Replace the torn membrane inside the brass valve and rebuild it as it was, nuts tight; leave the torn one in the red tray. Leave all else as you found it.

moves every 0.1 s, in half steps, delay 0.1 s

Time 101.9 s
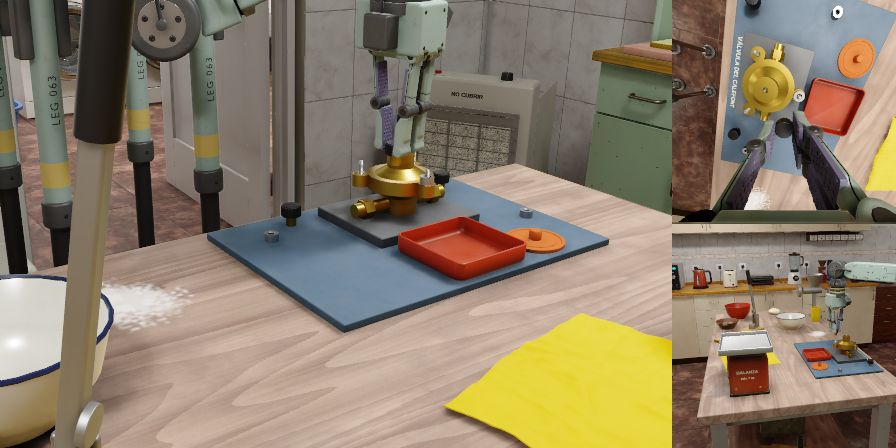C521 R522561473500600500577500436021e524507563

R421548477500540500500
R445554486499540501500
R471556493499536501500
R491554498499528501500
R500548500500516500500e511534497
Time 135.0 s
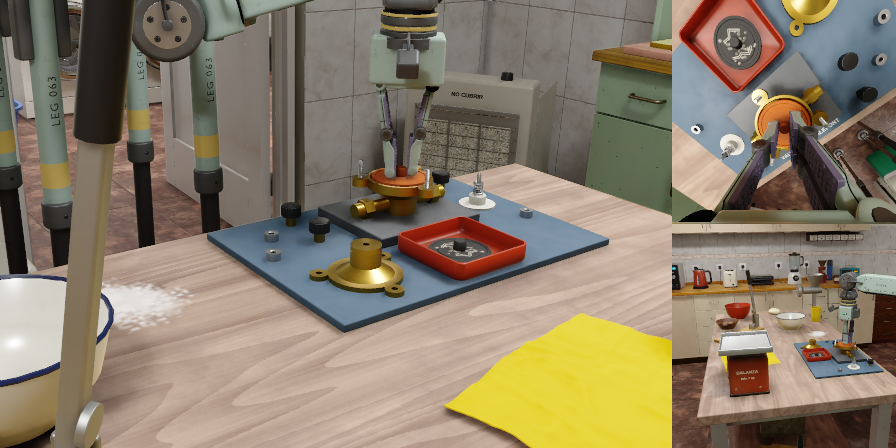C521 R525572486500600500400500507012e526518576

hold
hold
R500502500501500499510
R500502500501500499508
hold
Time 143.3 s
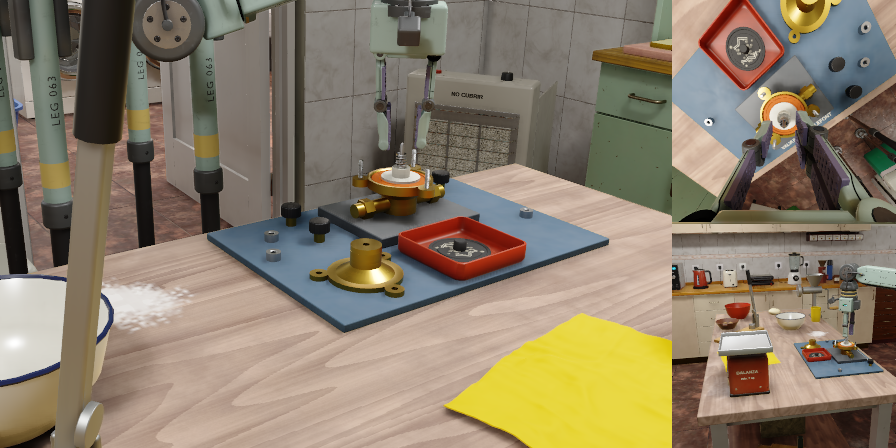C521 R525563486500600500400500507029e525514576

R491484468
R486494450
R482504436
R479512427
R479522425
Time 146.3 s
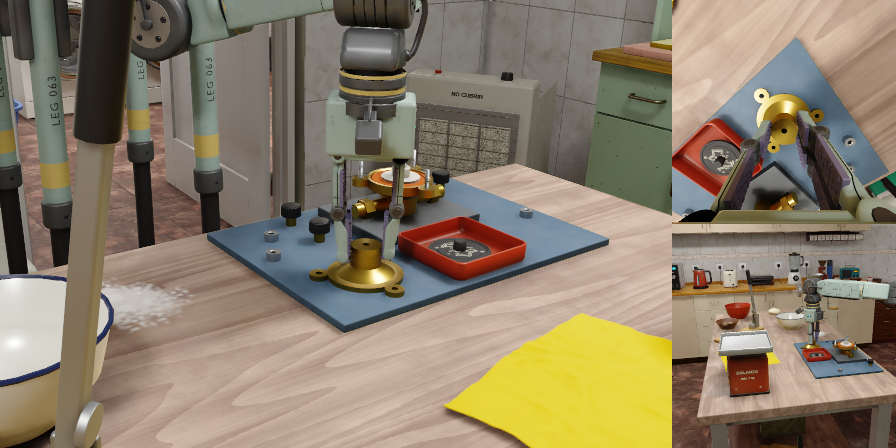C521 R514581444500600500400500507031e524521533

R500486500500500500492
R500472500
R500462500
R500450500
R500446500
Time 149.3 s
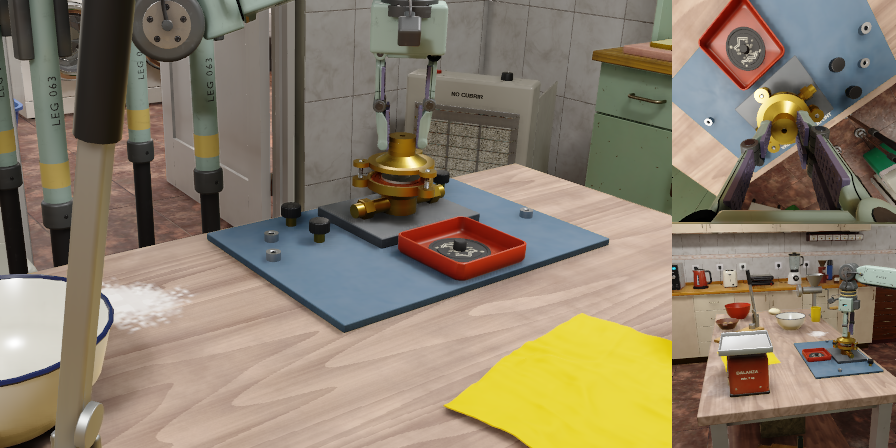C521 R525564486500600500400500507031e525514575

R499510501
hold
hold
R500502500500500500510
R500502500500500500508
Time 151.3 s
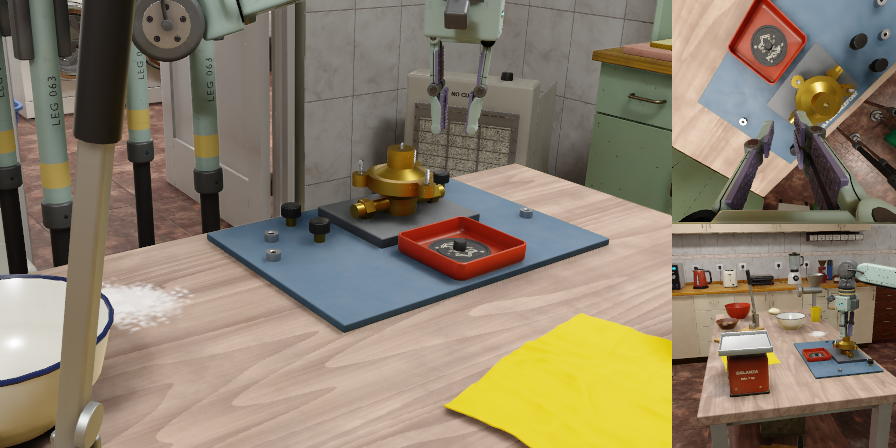C521 R540559488499600500403499526025e526516575

R585556510500526497500
R576558509501526499500
R557560505500524500500
R537558504499524499500
R517550502500522497500
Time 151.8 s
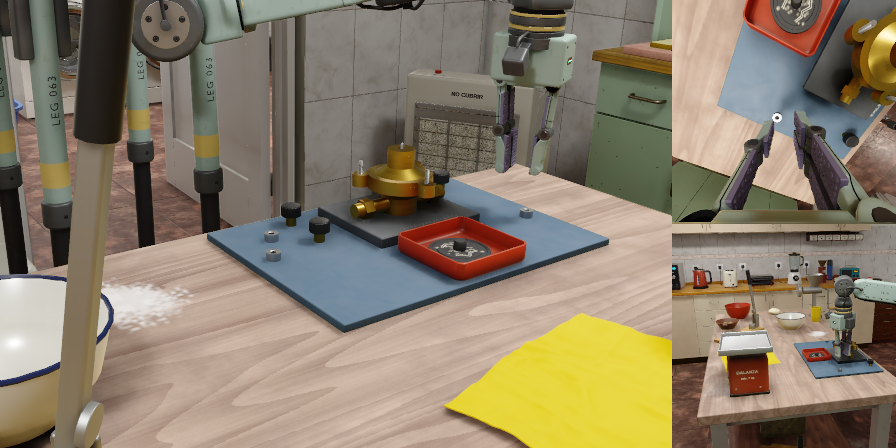C521 R563573490499600500413499549025e529526573

R507538501500518497500
R499522499
hold
R500500500500500500500
hold
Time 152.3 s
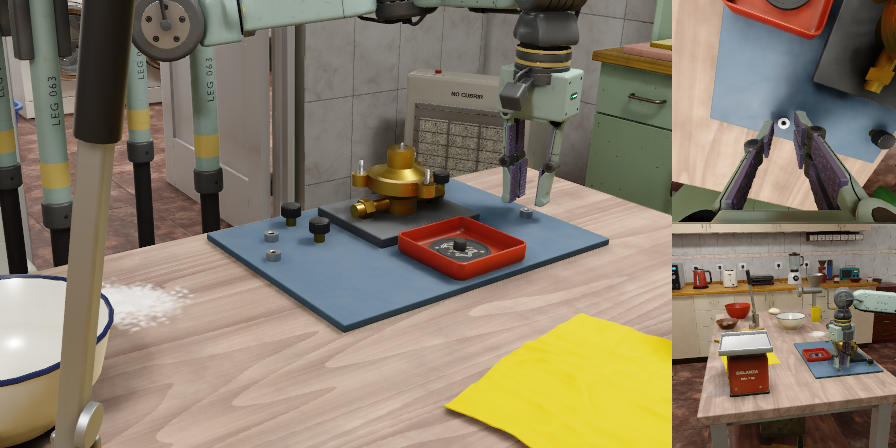C521 R565582491500600500420500560025e529530573

hold
R499506499
R499512499
R500516500
R500518500
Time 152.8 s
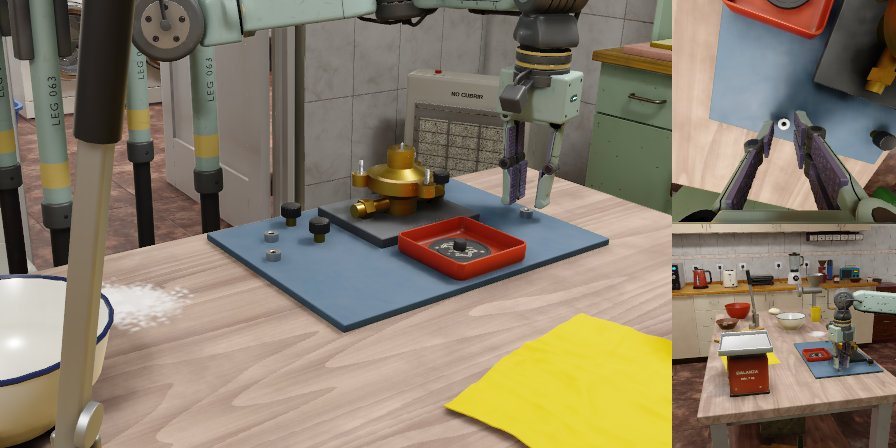C521 R565583490500600500420500560025e530530573

R500514500
R500510500500500500485
R500504500
R500502500
hold
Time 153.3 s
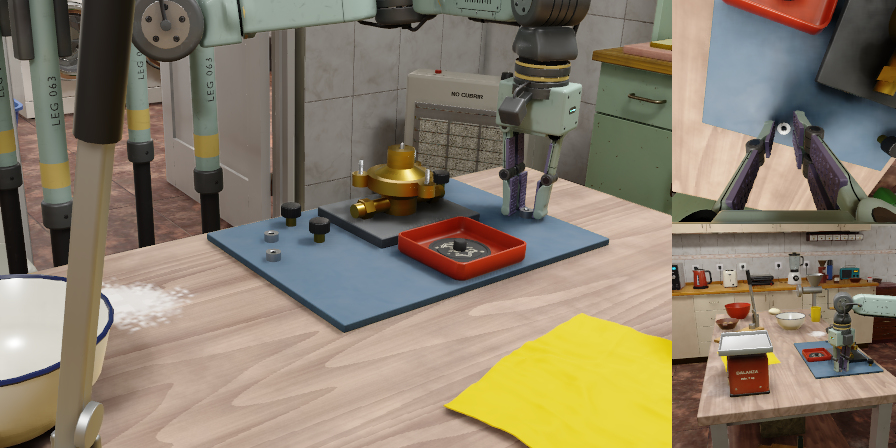C521 R565586491500600500420500560019e530532573

hold
hold
R500498500500500500496
R500490500
R500480500
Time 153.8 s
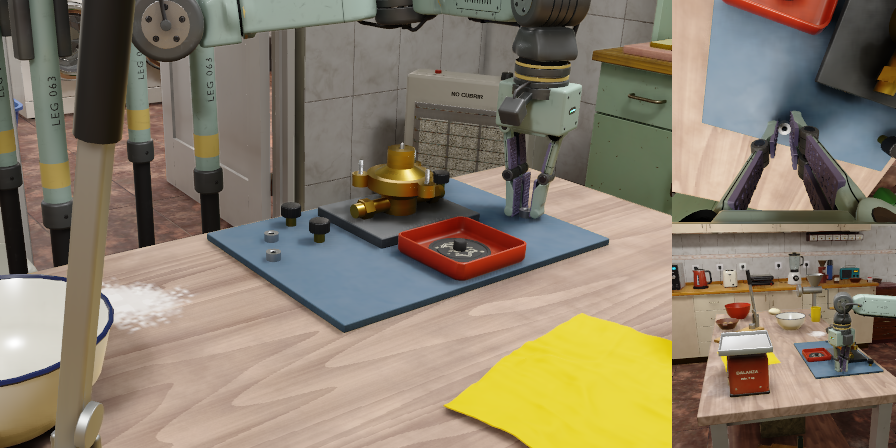C521 R565586491500600500420500560014e530532573

R500470500
R497464500
R487458502
R472452504
R447450509
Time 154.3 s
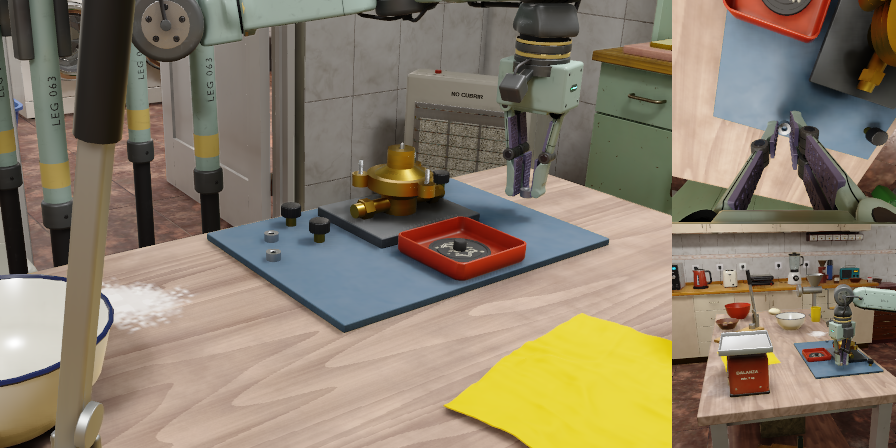C521 R564578491500600500420500560014e529528573

R426450514
R409454518e489482536
R402458519
R402464519
R413472516
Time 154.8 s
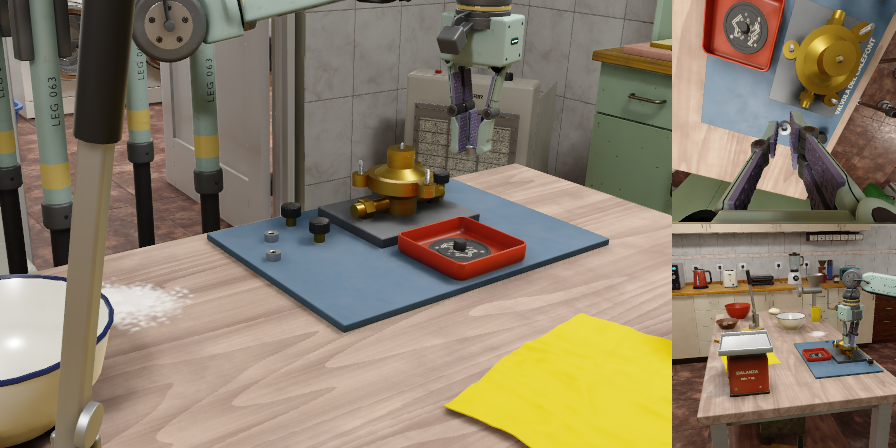C521 R545566494501600500420501560014e526522581

R433484512
R455492508
R480498504
R494500500
hold
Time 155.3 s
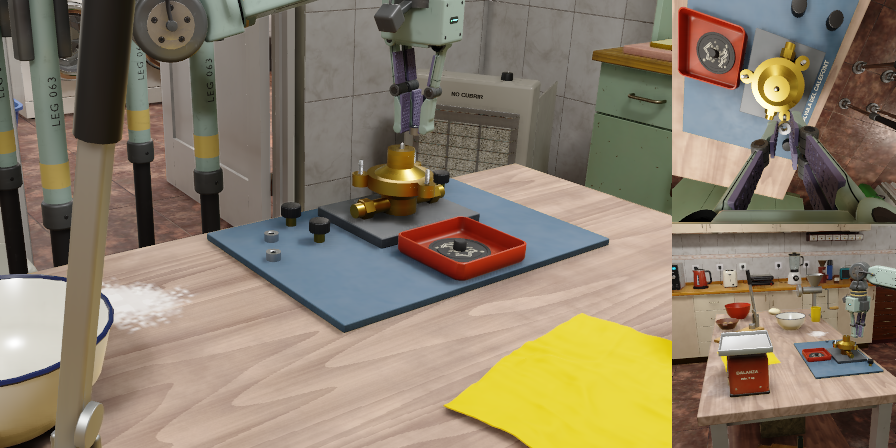C521 R530562497500600500420500560014e525519585

hold
R500508500
R500518500
R500526500
R500528500
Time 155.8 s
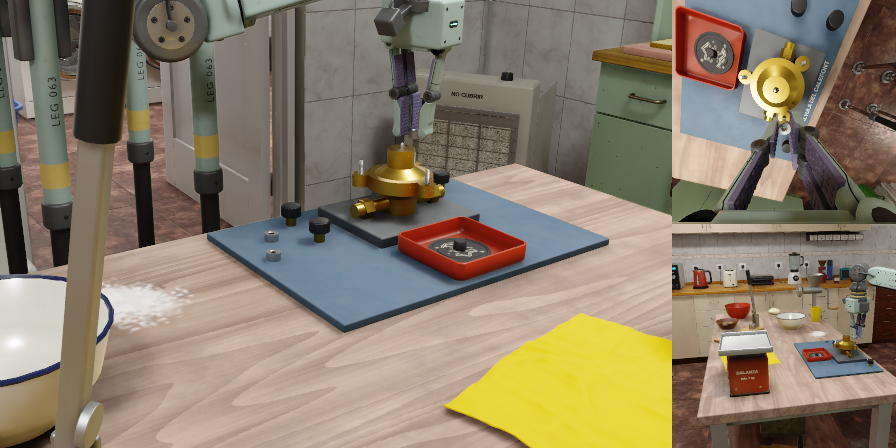C521 R530564497500600500420500560014e525520585

R500530500
R500530500
R501522501
R501514501
hold
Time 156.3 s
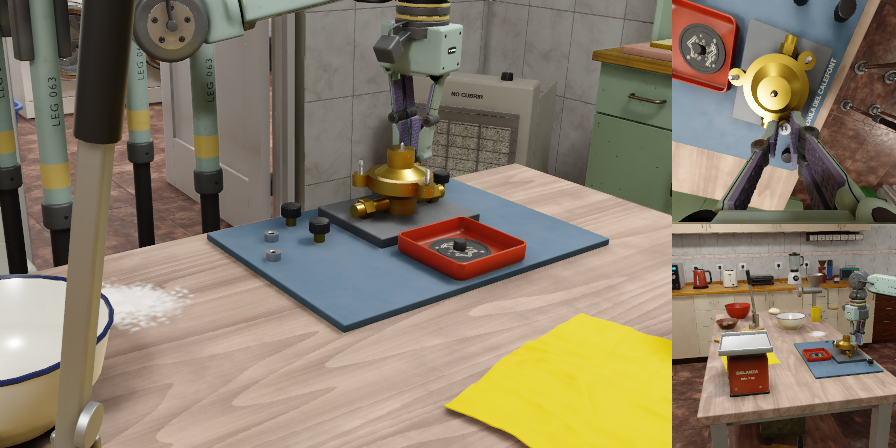C521 R530571497500600500420500560014e526523586

hold
R499502499500502500510
hold
hold
hold
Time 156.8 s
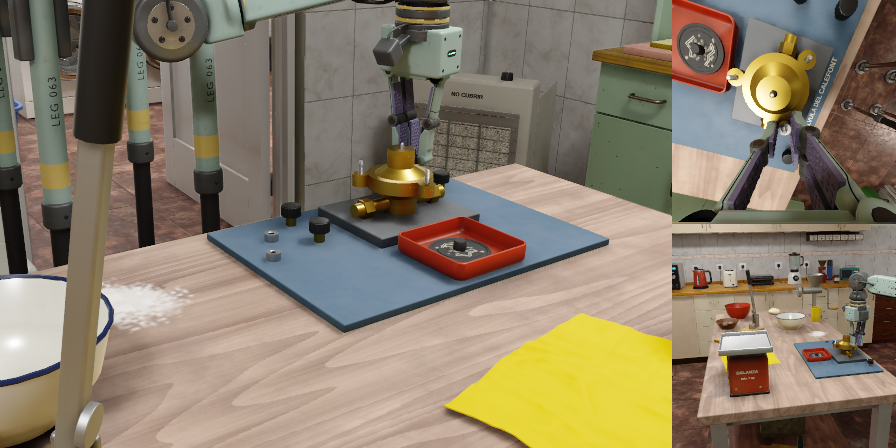C521 R530571497500600500420500560018e526524586

R500496500
R500482500
R500464500
R500454500
R502456504500498500508
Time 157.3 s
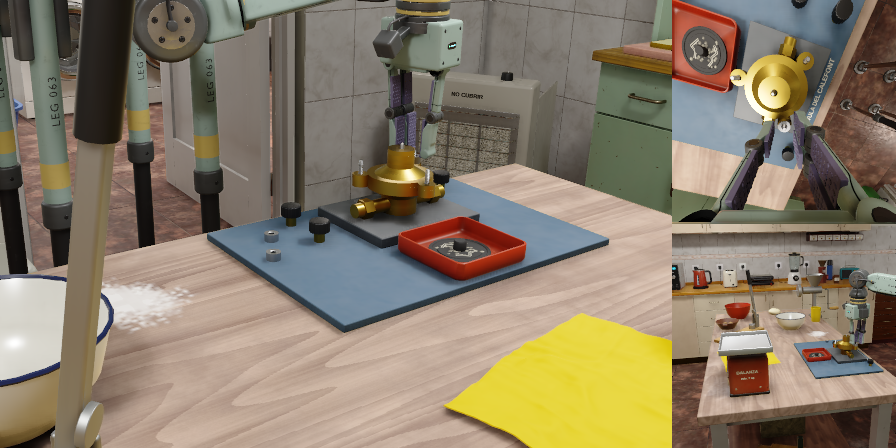C521 R530569497500600500420500560024e525522586

R511474518500488500500
R525494536500478500500
R539512559500468500500
R546524574500462500500
R542536567500460500500
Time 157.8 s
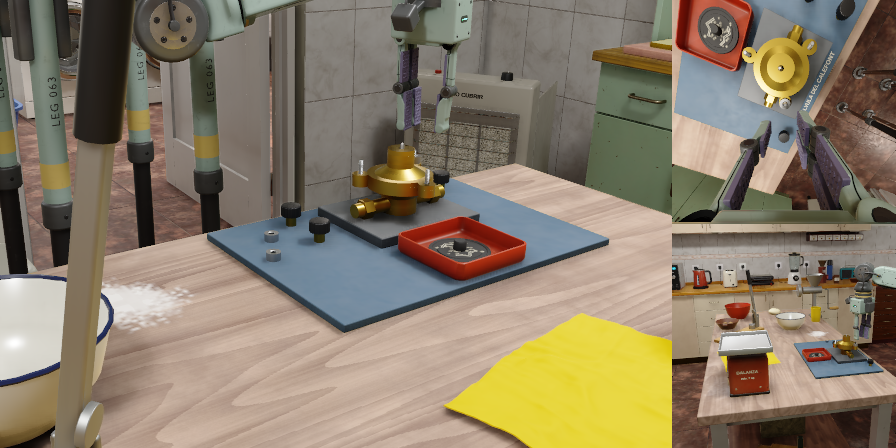C521 R534563504500600500413500548032e523520592

R531542549500460500500
R517546526500460500500
R508546510500460500500
R500540500500464500500
R499532499500472500500
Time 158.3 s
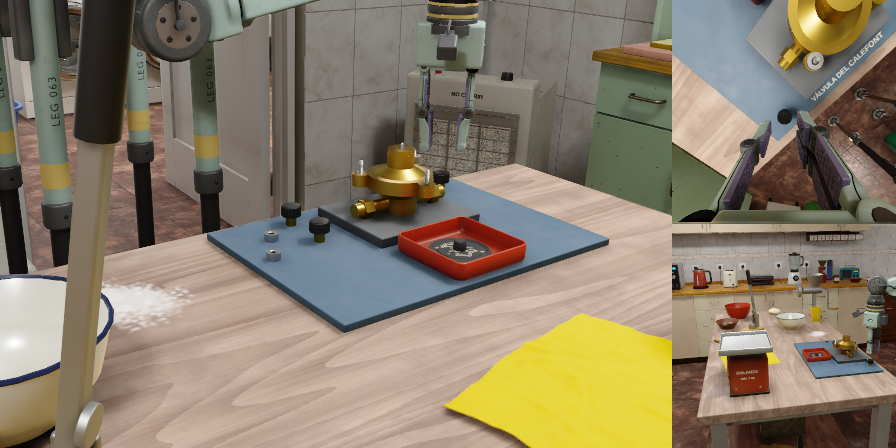C521 R541573514500600499401500515032e519524602

R500516500501484499500
hold
R500500500500500500500
hold
hold
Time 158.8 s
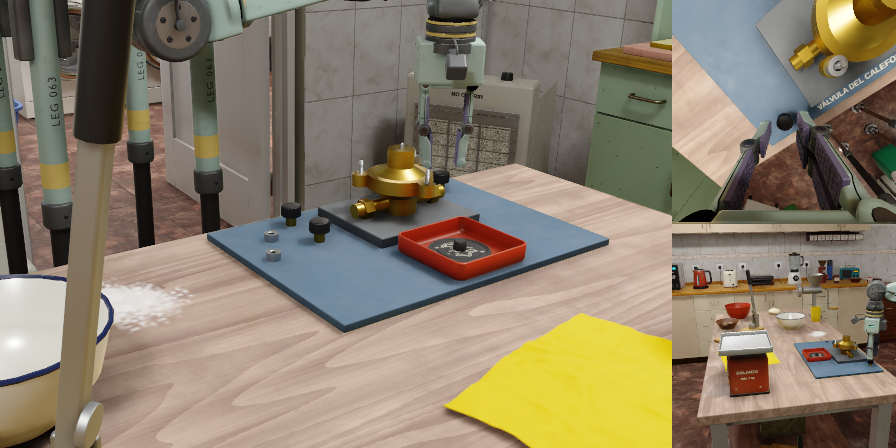C521 R541578514500600500400500501032e519524602

R500506500
R499514499
R497520500
R499520501
R501516501
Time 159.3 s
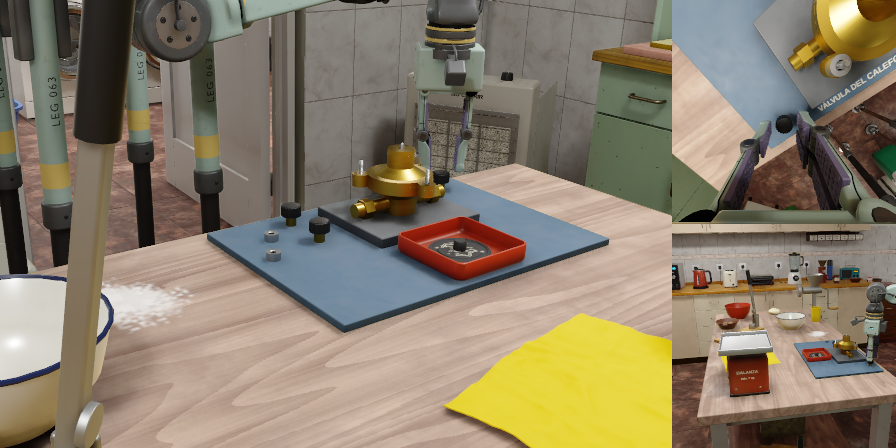C521 R541579514500600500400500501032e520526602

R501510499500500500485
R500506500
R500504500
hold
hold
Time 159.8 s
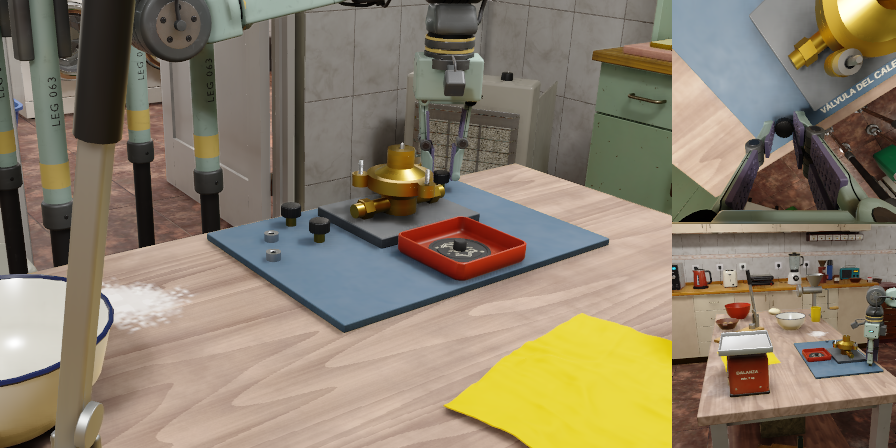C521 R541583515500600500400500501023e520527602

R500500500
R500496500
R500490500
R500480500
R500464500
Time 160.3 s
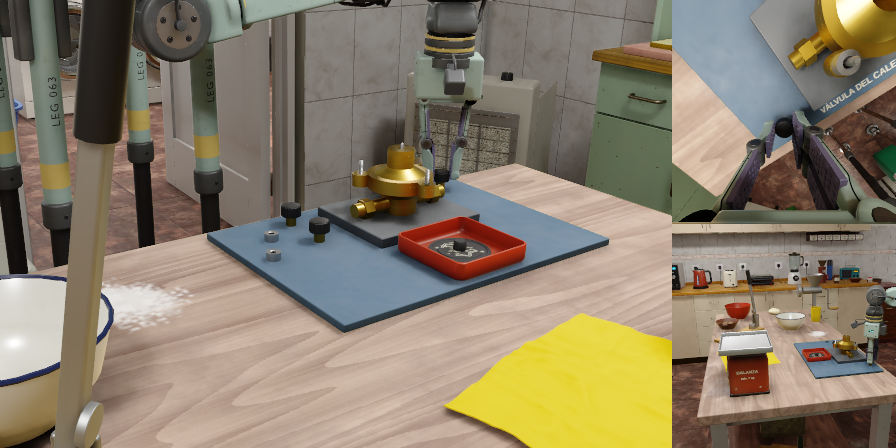C521 R541582515500600500400500501021e520526602

R500448497
R494438489500502500500
R486434479500504500500
R475440462501506501500
R466446448501508501500
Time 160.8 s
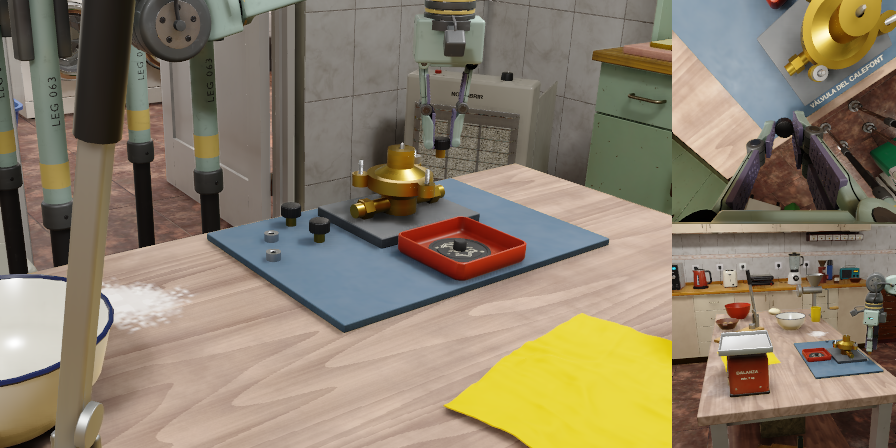C521 R539569512500600500400500503021e519520600

R461466441500508500500
R463482443500508500500
R469498453500506500500
R478504467500506500500
R491506484
